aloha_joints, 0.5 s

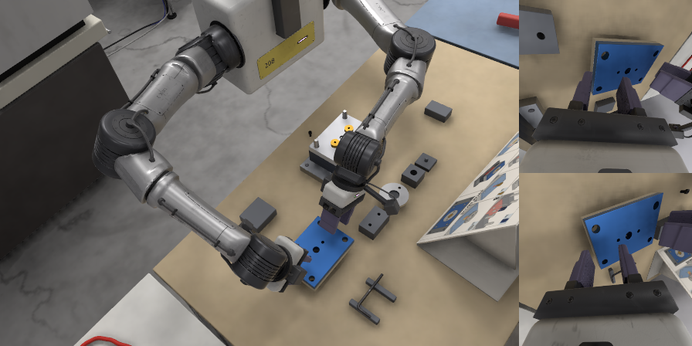R joints -54 125 32 84 144 -66 -4, 534 -405 84, -5 45 -89, -10 89 45, 41. L joints 86 -14 -84 61 87 -68 -100, 518 -271 82, 5 -45 -89, 10 -89 45, 41. Torso joints 241. Base. Camera 880 -633 967, -52 30 -80, 65 74 -15
[1.497, -0.250, -1.464, 1.064, 1.524, -1.185, -1.741, 0.44, -0.938, 2.187, 0.559, 1.475, 2.512, -1.153, -0.074, 0.43, 0.241, 0.000, 0.000, 0.000]

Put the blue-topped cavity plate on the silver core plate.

[1.454, -0.279, -1.482, 1.015, 1.497, -1.154, -1.765, 0.44, -0.993, 2.193, 0.563, 1.492, 2.507, -1.090, -0.079, 0.43, 0.241, 0.000, 0.000, 0.000]
